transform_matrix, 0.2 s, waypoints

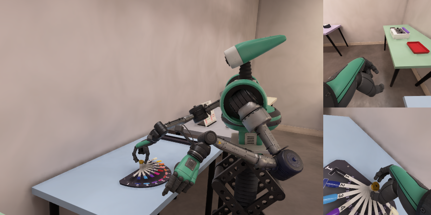R 535 58 75, 0 0 -100, 99 -13 0, 36, tips 15 21 124, 24 72 125, 7 72 125, -10 40 66, -21 39 59. L 261 583 219, 54 1 -84, 5 -100 2, 21, tips 15 -22 124, 15 -72 125, 7 -44 74, -9 -40 66, -21 -39 60. Base. Camera 64 1428 677, 25 -95 -20, -96 -27 4
right matrix: 0.134 0.991 0.001 0.535 0.991 -0.134 -0.001 0.058 -0.001 0.001 -1.000 0.075; gripper: 0.036; thumb: 0.015 0.021 0.124; index: 0.024 0.072 0.125; middle: 0.007 0.072 0.125; ring: -0.010 0.040 0.066; little: -0.021 0.039 0.059
left matrix: 0.842 0.050 0.538 0.261 0.052 -0.999 0.012 0.583 0.537 0.018 -0.843 0.219; gripper: 0.021; thumb: 0.015 -0.022 0.124; index: 0.015 -0.072 0.125; middle: 0.007 -0.044 0.074; ring: -0.009 -0.040 0.066; little: -0.021 -0.039 0.060
base: 0.000 0.000 0.000

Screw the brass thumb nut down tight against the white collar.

right matrix: 0.133 0.991 -0.002 0.535 0.991 -0.133 0.000 0.058 0.000 -0.002 -1.000 0.075; little: -0.021 0.040 0.059
left matrix: 0.842 0.050 0.538 0.261 0.052 -0.999 0.012 0.583 0.538 0.018 -0.843 0.220; gripper: 0.022; thumb: 0.015 -0.021 0.124; ring: -0.010 -0.040 0.066
